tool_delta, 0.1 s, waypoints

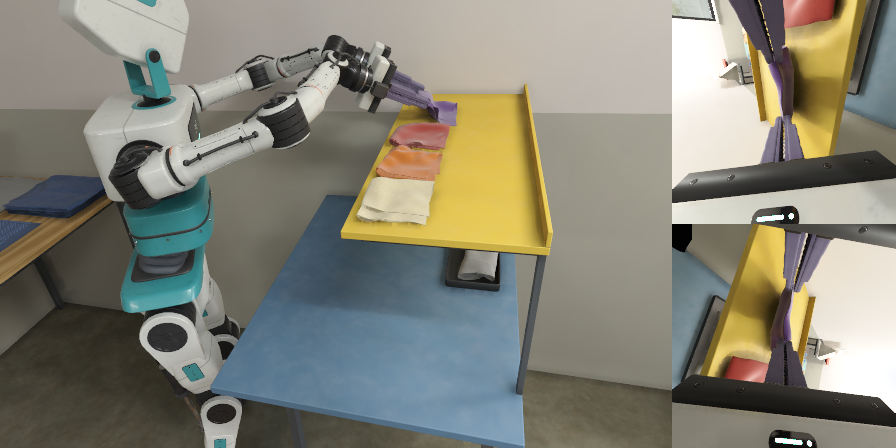R 192 400 1233, 86 46 21, 47 -88 -3, 3. L 199 399 1348, 88 47 -7, -47 88 3, 4. Base. Camera 841, -4 52 85, 100 9 0

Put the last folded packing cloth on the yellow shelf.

R503492497503499500497 L498509497497500500502 B500500500
